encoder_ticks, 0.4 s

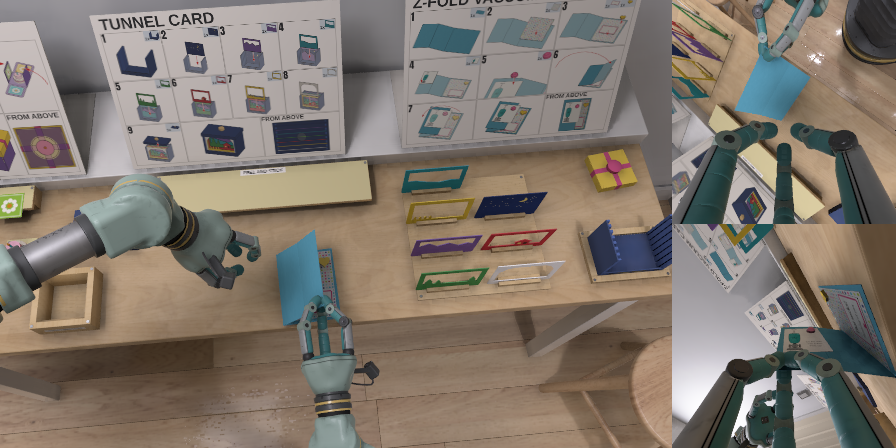R joints 40 14 -79 92 -38 -61 -3, 594 70 95, 93 38 5, -32 84 -43, 0, tips 0 -5 146, 6 3 146, -7 4 146. L joints 104 41 -115 81 135 -66 43, 610 209 180, 16 -37 -91, -98 6 -20, 18, tips 0 17 146, 15 -8 146, -15 -8 146. Torso joints 374. Base. Camera 341 -24 1081, 38 10 -92, 26 -96 0
2498,2213,1144,3089,1611,1358,2014,0,0,-5,146,6,3,146,-7,4,146,3230,2510,744,2968,3584,1297,2536,18,0,17,146,15,-8,146,-15,-8,146,374,0,0,2048

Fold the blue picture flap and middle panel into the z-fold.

2456,2228,1194,3042,1535,1439,2260,11,0,10,137,-13,-7,132,13,-8,132,3219,2498,745,2959,3577,1308,2535,19,0,17,146,16,-8,147,-15,-8,146,373,0,0,2048
